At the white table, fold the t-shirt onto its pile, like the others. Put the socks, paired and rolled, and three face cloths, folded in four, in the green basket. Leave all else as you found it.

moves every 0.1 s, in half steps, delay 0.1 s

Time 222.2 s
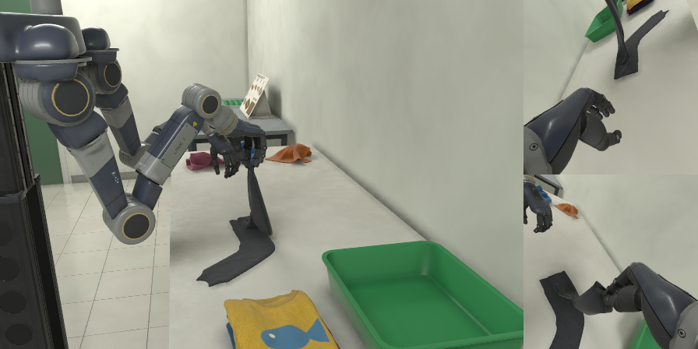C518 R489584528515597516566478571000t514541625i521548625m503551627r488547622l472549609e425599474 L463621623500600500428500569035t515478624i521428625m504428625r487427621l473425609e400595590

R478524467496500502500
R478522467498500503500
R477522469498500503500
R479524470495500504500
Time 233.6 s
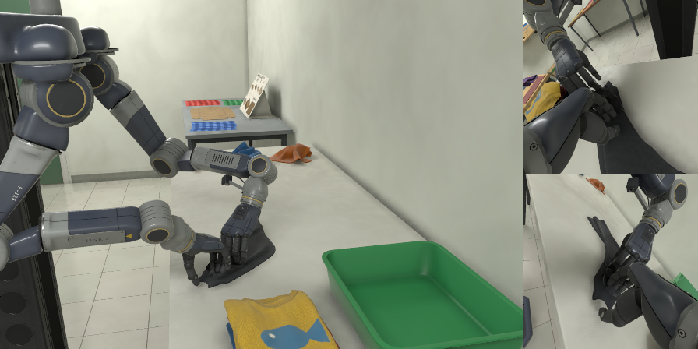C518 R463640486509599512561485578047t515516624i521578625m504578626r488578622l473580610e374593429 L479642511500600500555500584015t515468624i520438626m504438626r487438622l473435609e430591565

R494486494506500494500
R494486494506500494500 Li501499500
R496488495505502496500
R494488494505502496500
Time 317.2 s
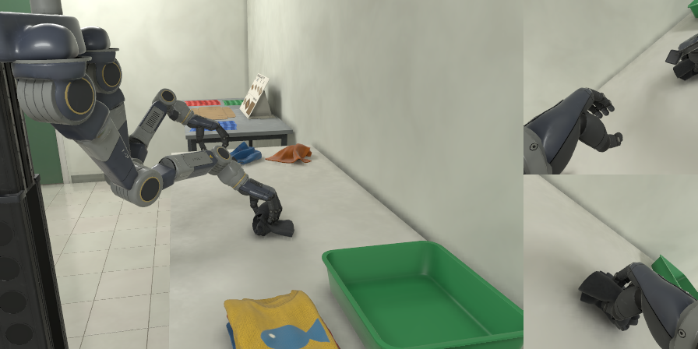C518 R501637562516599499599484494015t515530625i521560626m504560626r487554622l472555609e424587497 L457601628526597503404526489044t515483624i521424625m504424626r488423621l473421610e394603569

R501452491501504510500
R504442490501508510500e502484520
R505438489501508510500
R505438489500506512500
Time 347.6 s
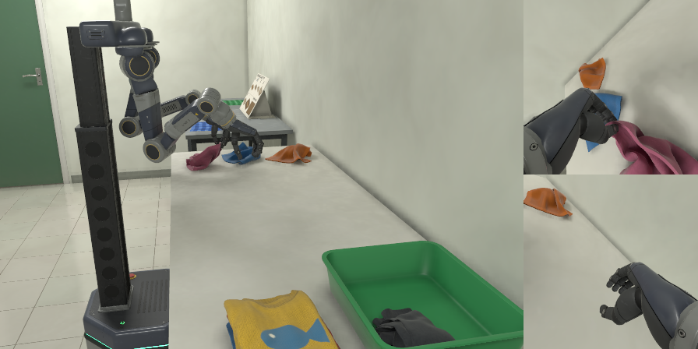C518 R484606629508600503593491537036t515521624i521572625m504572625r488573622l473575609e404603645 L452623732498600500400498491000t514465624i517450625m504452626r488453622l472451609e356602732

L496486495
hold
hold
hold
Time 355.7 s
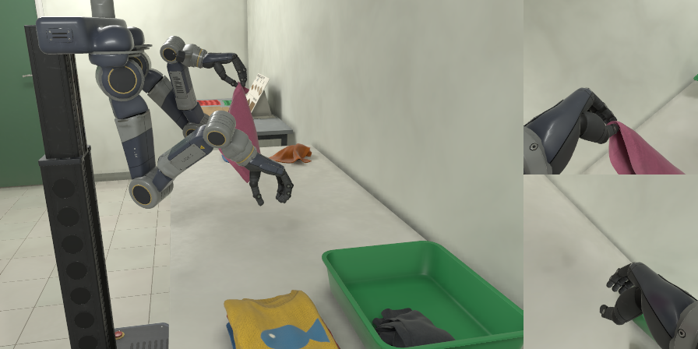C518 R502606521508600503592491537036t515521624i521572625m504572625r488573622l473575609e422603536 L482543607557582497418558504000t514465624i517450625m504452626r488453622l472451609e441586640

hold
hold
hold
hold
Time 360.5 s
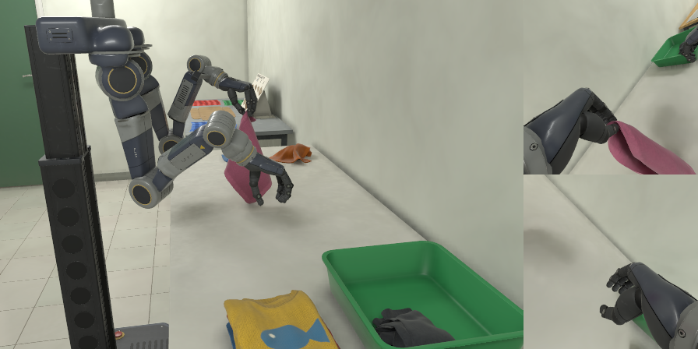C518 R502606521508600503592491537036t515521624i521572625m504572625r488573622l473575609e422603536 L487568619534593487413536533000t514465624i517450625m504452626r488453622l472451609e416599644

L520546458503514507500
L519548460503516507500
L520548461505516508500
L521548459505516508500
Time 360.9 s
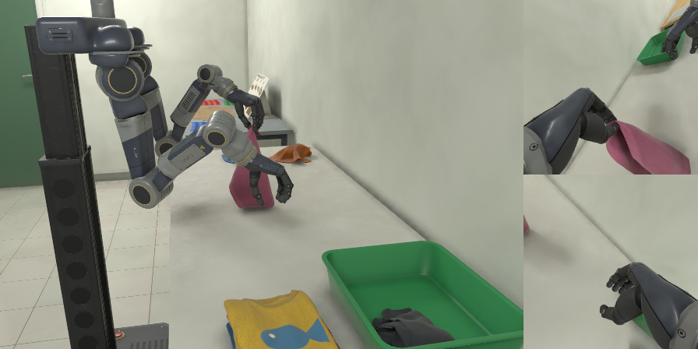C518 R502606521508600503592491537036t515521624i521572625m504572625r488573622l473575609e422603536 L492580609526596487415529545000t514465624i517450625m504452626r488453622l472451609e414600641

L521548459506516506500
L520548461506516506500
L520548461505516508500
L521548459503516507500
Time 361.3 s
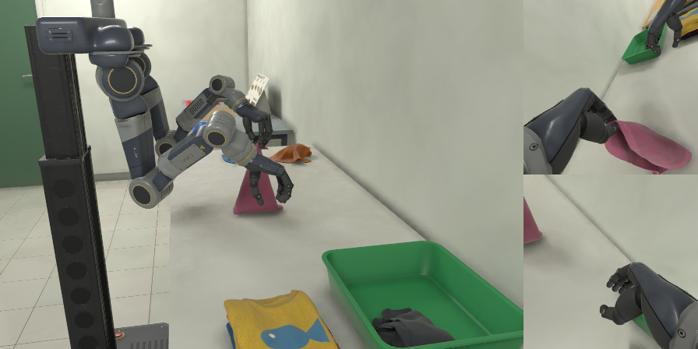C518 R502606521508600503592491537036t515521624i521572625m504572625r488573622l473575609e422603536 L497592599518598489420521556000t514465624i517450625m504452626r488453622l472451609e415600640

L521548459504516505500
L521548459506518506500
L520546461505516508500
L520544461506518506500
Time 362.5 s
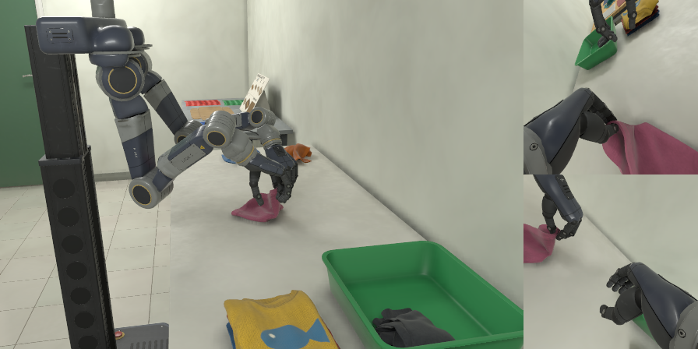C518 R502606521508600503592491537036t515521624i521572625m504572625r488573622l473575609e422603536 L511622574501600500450501587000t514464624i517450625m504452626r488453622l472451609e435591636

L518540464507518504500
L515532469506518502500
L511526476504520500500
L510522478504520500500
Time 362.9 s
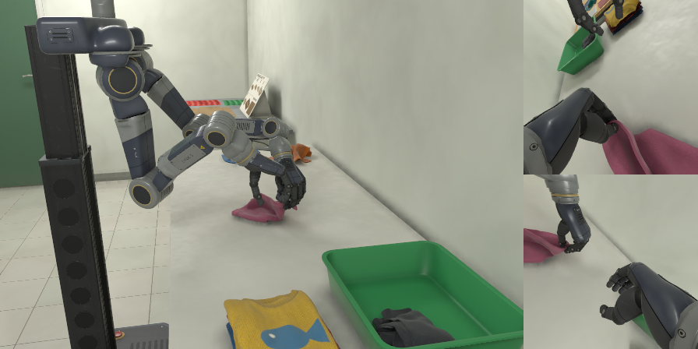C518 R502606521508600503592491537036t515521624i521572625m504572625r488573622l473575609e422603536 L515630566498600505463495593000t514464624i517450625m504452626r488453622l472451609e443585630

L510522478506518502500
L511524476506518502500
L510522478504518500500
L503512488502512501500
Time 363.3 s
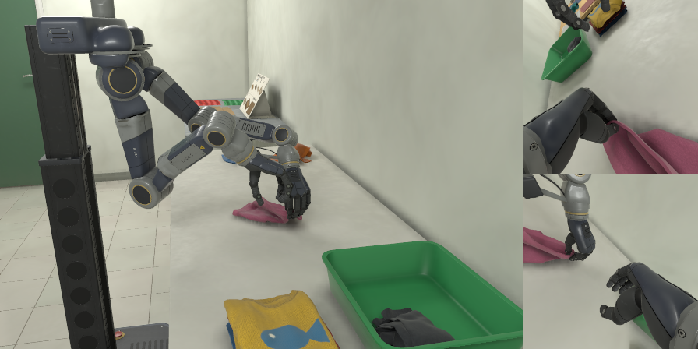C518 R502606521508600503592491537036t515521624i521572625m504572625r488573622l473575609e422603536 L518636561498600510478490597000t514464624i517450625m504452626r488453622l472451609e450577623

L499502497
hold
hold
hold
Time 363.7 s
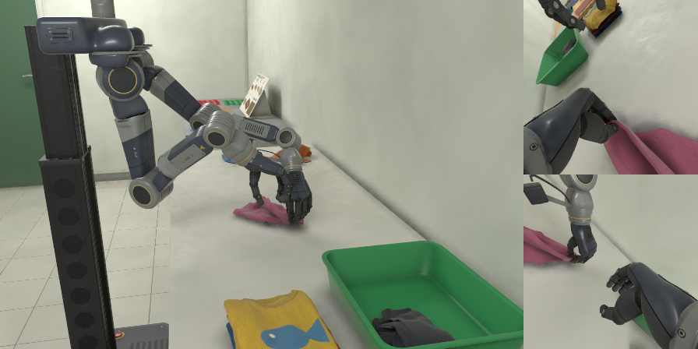C518 R502606521508600503592491537036t515521624i521572625m504572625r488573622l473575609e422603536 L519637560498599510481490598000t514464624i517450625m504452626r488453622l472451609e452574619

hold
L496498502
hold
L497498505
hold
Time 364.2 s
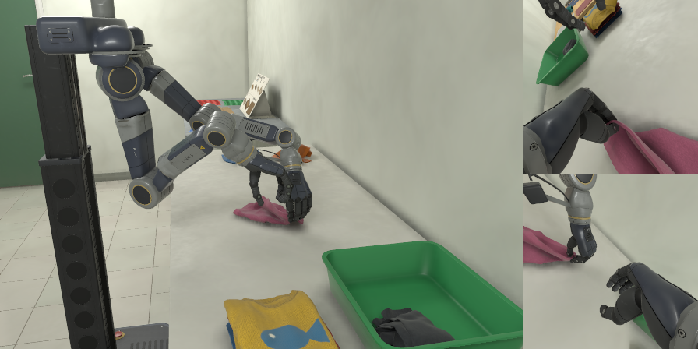C518 R502606521508600503592491537036t515521624i521572625m504572625r488573622l473575609e422603536 L518637560498599510481490598000t514464624i517450625m504452626r488453622l472451609e452574619

hold
L497498501
R495498504
R482500510500494500500
R465504518500486500500
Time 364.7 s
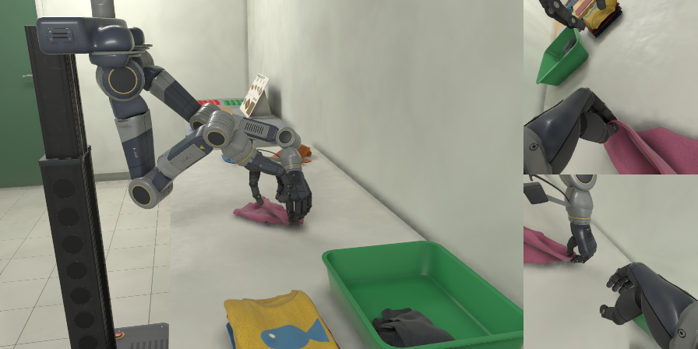C518 R502606521508600503592491537036t515521624i521572625m504572625r488573622l473575609e422603536 L518637560498599510481490598000t514464624i517450625m504452626r488453622l472451609e452574619

R453506525500482500500
R447506531500478500500
R443508537500476500500
R441510541500474500500
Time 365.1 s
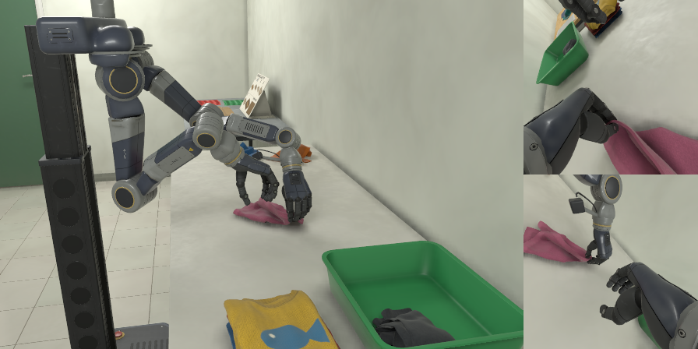C518 R492608527508600504586491551036t515521624i521572625m504572625r488573622l473575609e412604532 L518637560498599510481490598000t514464624i517450625m504452626r488453622l472451609e452574619

R440510545500474500500
R441510548500474500500
R443510549502474501500
R445510546502474501500
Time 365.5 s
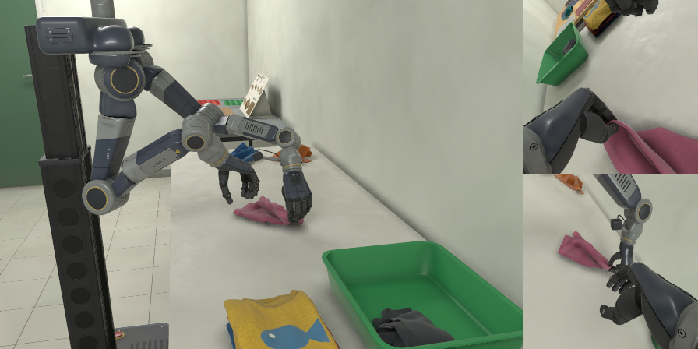C518 R479610537507600505573492567036t515521624i521572625m504572625r488573622l473575609e396603523 L518637560498599510481490598000t514464624i517450625m504452626r488453622l472451609e452574619

R450510544500474500500
R454510542500478500500
R459508538500482500500
R468506532503484499500
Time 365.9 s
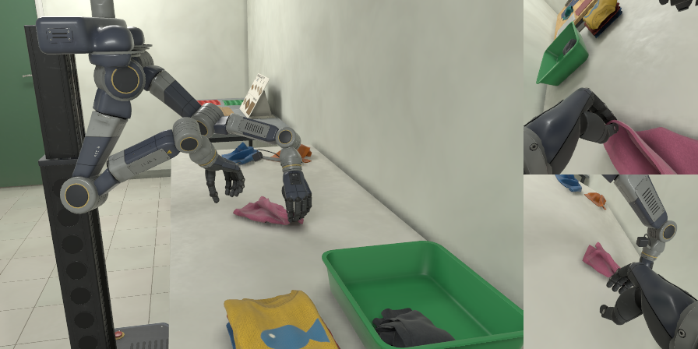C518 R468613547505600506560492579036t515521624i521572625m504572625r488573622l473575609e386599515 L518637560498599510481490598000t514464624i517450625m504452626r488453622l472451609e452574619

R481504519
R494502506500498500500
hold
hold
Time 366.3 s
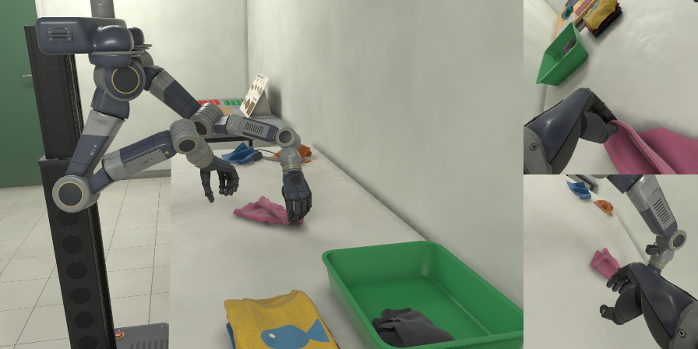C518 R465614550505600507556491583036t515521624i521572625m504572625r488573622l473575609e382597512 L518637560498599510481490598000t514464624i517450625m504452626r488453622l472451609e452574619

L497506498
R497498501 L496514495501500498500
L494516494
L494514494
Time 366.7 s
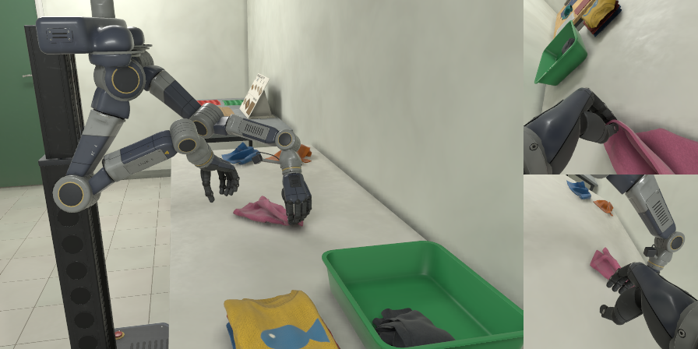C518 R466614550505600507556491583036t515521624i521572625m504572625r488573622l473575609e382597512 L518639560498599511481489598000t514464624i517450625m504452626r488453622l472451609e452574618

L495508497
hold
L499500502
hold
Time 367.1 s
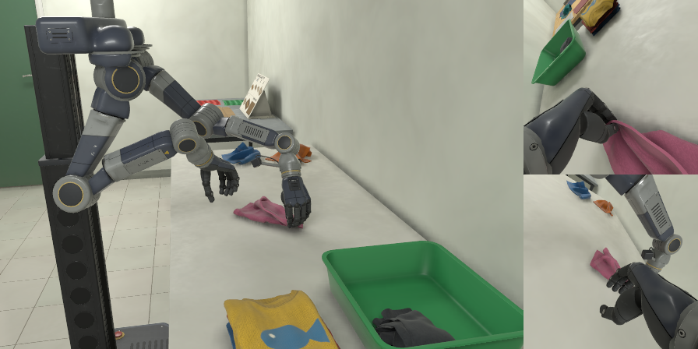C518 R466614550505600507556491583036t515521624i521572625m504572625r488573622l473575609e382597512 L518641559498599511481489598000t514464624i517450625m504452626r488453622l472451609e451574617

hold
L498498499
L498498496t503479492i503511496m501504497r499497500l499497501
L498498496t502495498i503497500m500491500r499489501l498487502
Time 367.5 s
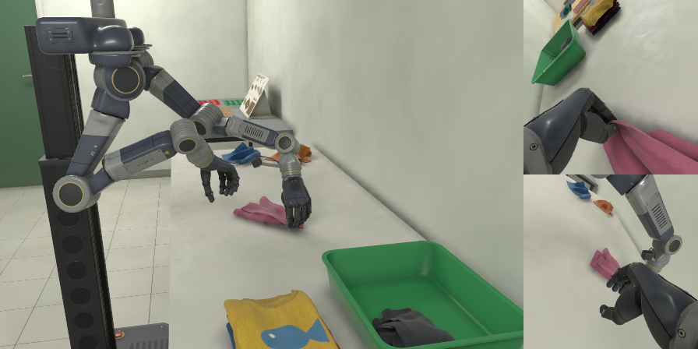C518 R466614550505600507556491583036t515521624i521572625m504572625r488573622l473575609e382597512 L518641559498599511481489598000t514464624i517450625m504452626r488453622l472451609e452574617

L498498496t501510500i502482501m500480500r499479500l499480501
Lt500515500i501479500m500483500r499477501l501479500
L497500498t500516500i501481499m500485499r501486499l502488499
L498500496t500508500i501492499l501493499
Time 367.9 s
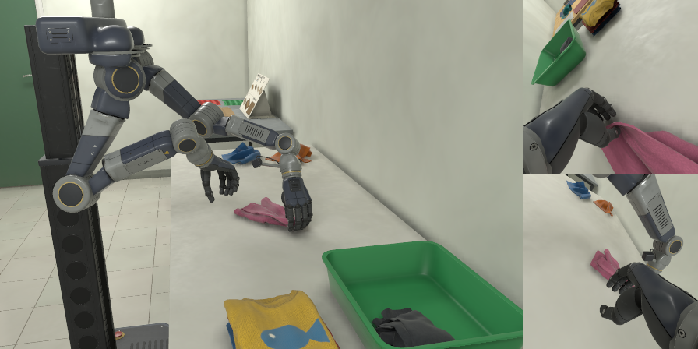C518 R466614550505600507556491583036t515521624i521572625m504572625r488573622l473575609e382597512 L518641558498599511481489598026t515474624i521432626m504434626r486430622l472429610e452573616

L498498496t500502500i500498500m500496500
hold
hold
L498484499500498500500
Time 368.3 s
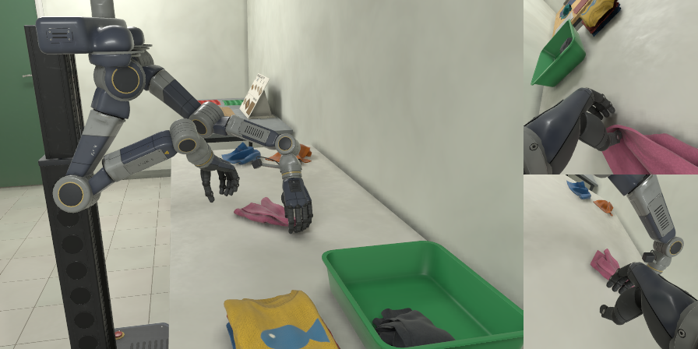C518 R466614550505600507556491583036t515521624i521572625m504572625r488573622l473575609e382597512 L518641557498599511481489598036t515479624i521428625m504428625r488428621l472425609e452572615

L499468494497496501500
L500462493497494501500
L499466494500494500500
L498480496
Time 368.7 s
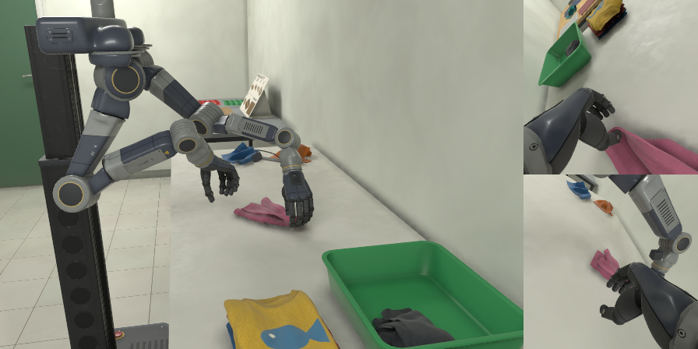C518 R466614550505600507556491583036t515521624i521572625m504572625r488573622l473575609e382597512 L518635555497600509478490597036t515479624i521428625m504428625r488428621l472425609e452573616

hold
hold
hold
R506498499500502500500 L496486507500494500500
R512498496499504502500 L493476515500486500500
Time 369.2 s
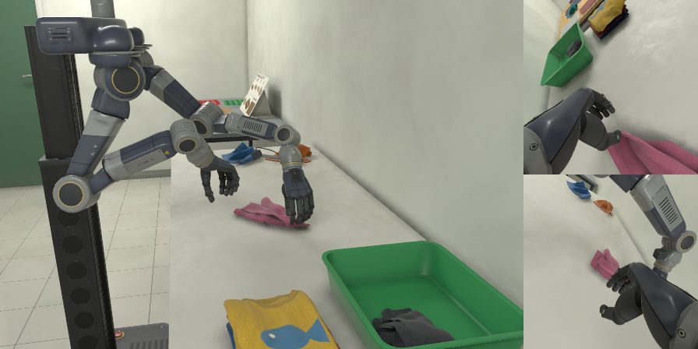C518 R466614550505600507556491583036t515521624i521572625m504572625r488573622l473575609e382597512 L518634555497599510477490597036t515479624i521428625m504428625r488428621l472425609e452573617

R516498494499506502500 L493472522500482500500e492520535
R519498493497506501500 L492470523498480499500e491518537
R521496492496508502500 L490470527500478500500e486520534
R523496491498508503500 L488474533500478500500
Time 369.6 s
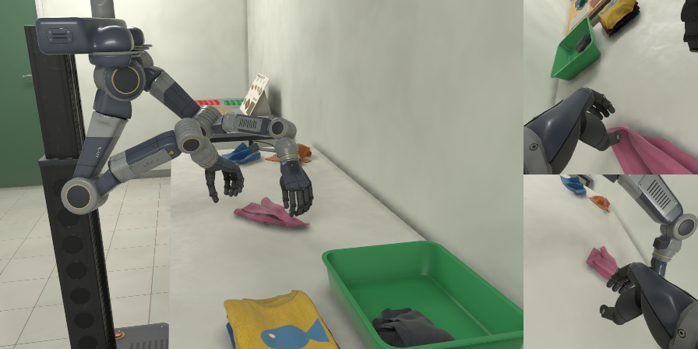C518 R470613548504600506559492580036t515521624i521572625m504572625r488573622l473575609e387599515 L518628559497600509465490593036t515479624i521428625m504428625r488428621l472425609e450577624

R525498490499508502500 L487476539500476500500
R527498491497510501500 L485474542500472500500
R529498492496510502500 L483476546500472500500
R531498492496510502500 L482480548500472500500
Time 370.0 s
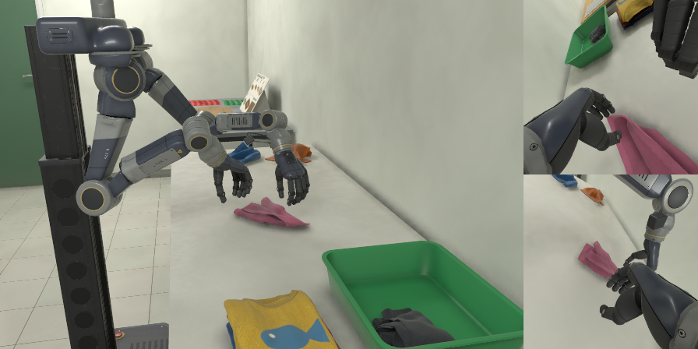C518 R475613546503600505565495576036t515521624i521572625m504572625r488573622l473575609e394602520 L515622567495600508447491584036t515479624i521428625m504428625r488428621l472425609e445583631

R533498493499510502500 L482484550500470500500
R534500495499510502500 L481484552500470500500
R534500495496510502500 L480486554500468500500
R535500496496512502500 L481488556502468501500
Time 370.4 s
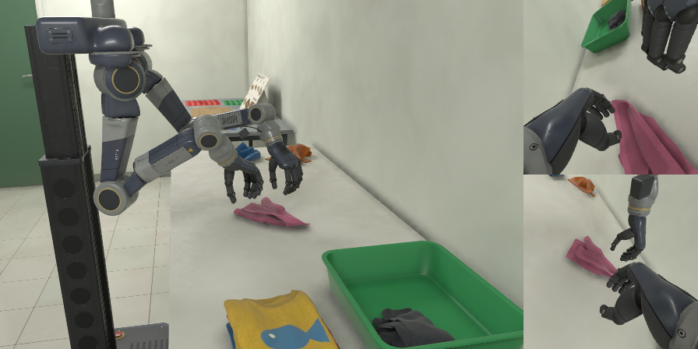C518 R483613544501600503570497571036t515521624i521572625m504572625r488573622l473575609e403604526 L511619578494600506429491570036t515479624i521428625m504428625r488428621l472425609e438589637

R537502498496512502500 L481490556502468501500
R536502499496510502500 L479492555500468500500
R535502501497510501500 L479494555500468500500
R534502503497512501500 L481494556500468500500
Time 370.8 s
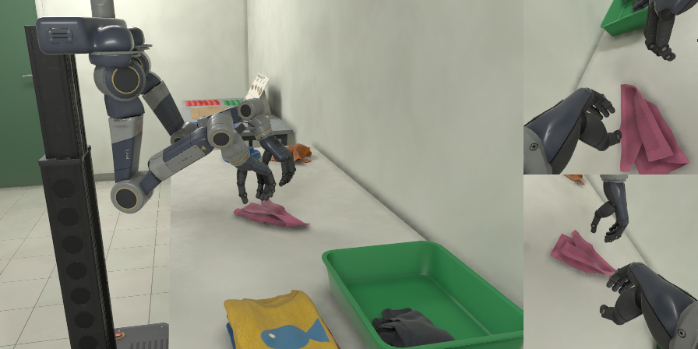C518 R492614543498600500576501565036t515521624i521572625m504572625r488573622l473575609e412604532 L507616590492600504414491550036t515479624i521428625m504428625r488428621l472425609e429594640

R536502504498512503500 L481496556502468501500
R535502505498510503500 L480498554502470501500
R535504505497510501500 L480500554500470500500
R532504506497510501500 L481500552500470500500
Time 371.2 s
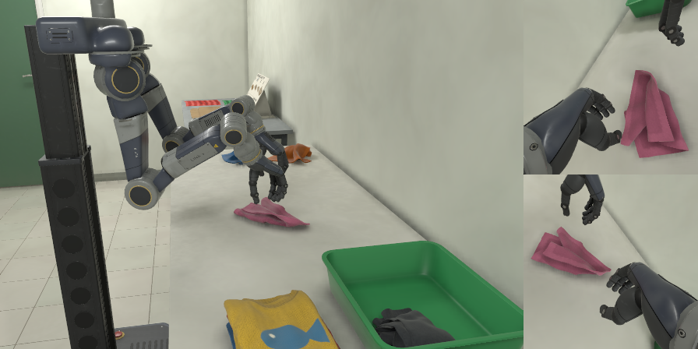C518 R500614544496600499581504558036t515521624i521572625m504572625r488573622l473575609e419604536 L503616602491600503404491528036t515479624i521428625m504428625r488428621l472425609e421598641

R529504507497510501500 L483500549500472500500
R528504508497510501500 L484502547500474500500
R528504508499508502500e524492522 L484504544502476501500
R525504509499508502500 L486504544502476501500
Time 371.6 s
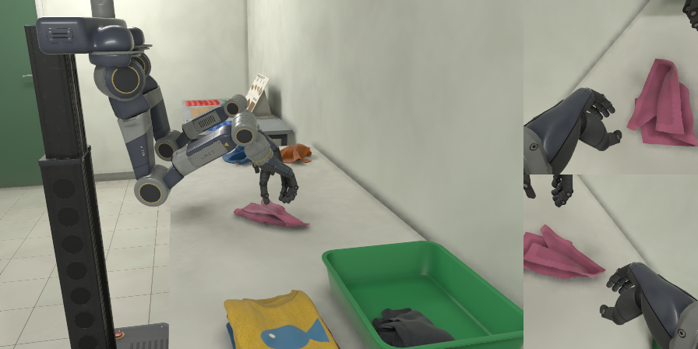C518 R506616545495600497585506552036t515521624i521572625m504572625r488573622l473575609e424602539 L500616612491600500401491508036t515479624i521428625m504428625r488428621l472425609e415601640

R522504510497508501500 L487506539500478500500
R519504507497506501500 L487506535501480498500
R517504506499506502500 L490506531501482498500
R516502505499506502500 L493504526500484500500
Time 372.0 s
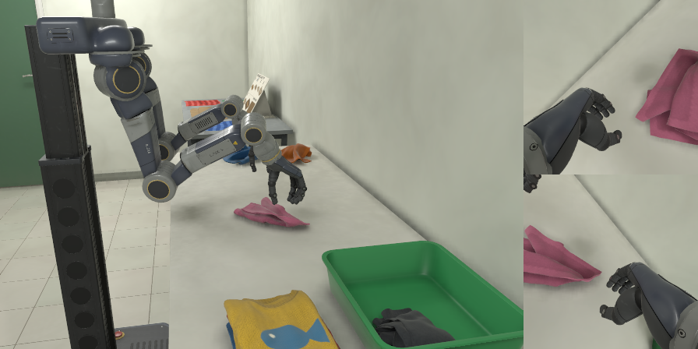C518 R513617547493600496588508547036t515521624i521572625m504572625r488573622l473575609e428601543 L497618623491600499401491488036t515479624i521428625m504428625r488428621l472425609e410602640

L496504514
hold
hold
hold
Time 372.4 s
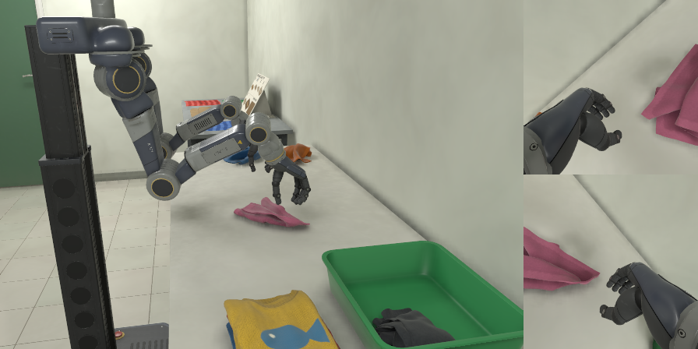C518 R515617548492600496589509544036t515521624i521572625m504572625r488573622l473575609e430600544 L496619626491600498402491481036t515479624i521428625m504428625r488428621l472425609e408602639

hold
hold
L498498499
L499498497
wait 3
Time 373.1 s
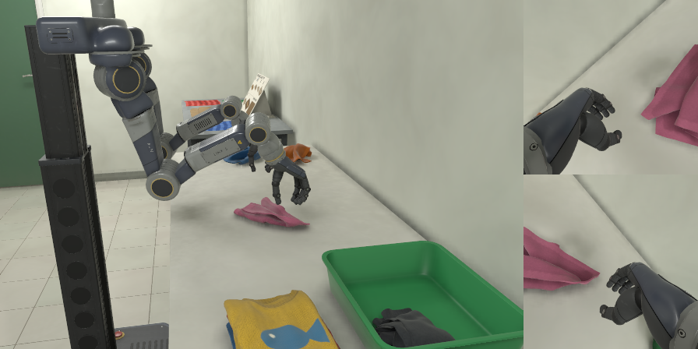C518 R515617548492600496589509544036t515521624i521572625m504572625r488573622l473575609e430600544 L497618626491600498402491482036t515479624i521428625m504428625r488428621l472425609e409602639

R509506513500500504500 L502504489497496505500
R522512526498498511500 L506510475494492510500
R531516534496496517500 L510518469490490512500
R535522539497496519500 L513522465488490516500
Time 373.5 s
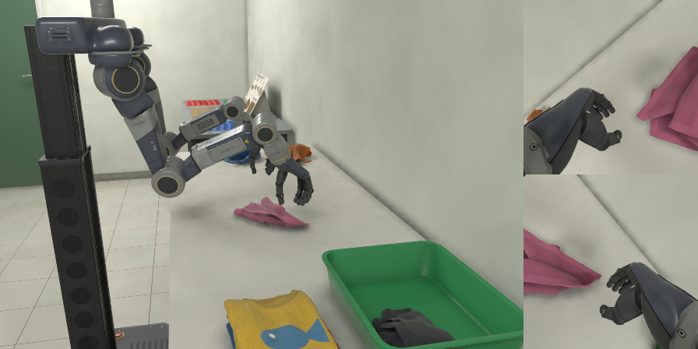C518 R517619550488599495588513545036t515521624i521572625m504572625r488573622l473575609e434599546 L497620623488599496403487479036t515479624i521428625m504428625r488428621l472425609e412602639

R535526541497496519500 L512524463486488517500
R534530540497496519500 L512528463486488517500
R530532538497496519500 L510534469489488517500
R526536531495496518500 L508536477489488517500
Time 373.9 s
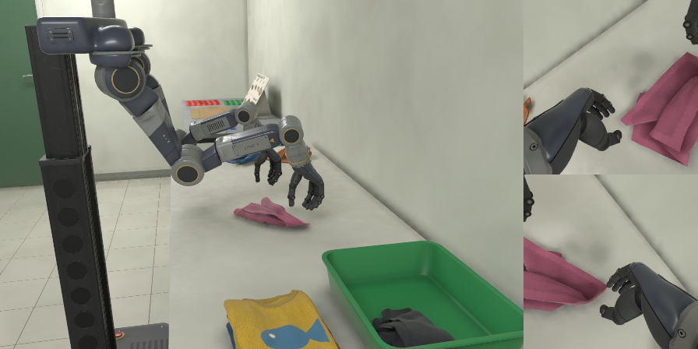C518 R525626560470595492583530547036t515521624i521572625m504572625r488573622l473575609e445592551 L500626614474595483409470472036t515479624i521428625m504428625r488428621l472425609e419599639

R519538522496496517500 L507534485490490512500e519490503
R510534514499498513500 L503528492492492509500
R503518507 L501516498494496506500
hold
